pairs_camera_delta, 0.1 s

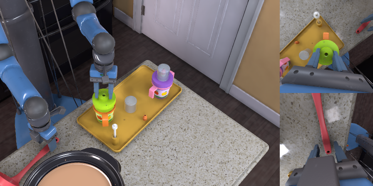R -351 191 1282, -4 64 77, -82 -46 34, 50. L -138 5 1293, -6 79 62, -100 -7 -1, 42. Base. Camera 1157, 4 -64 -77

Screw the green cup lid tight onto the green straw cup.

R: position x=+0 y=+0 z=+0 | L: position x=+0 y=+3 z=+5 grip=-13 | base forward=+0 left=+0 turn_left=+0.0
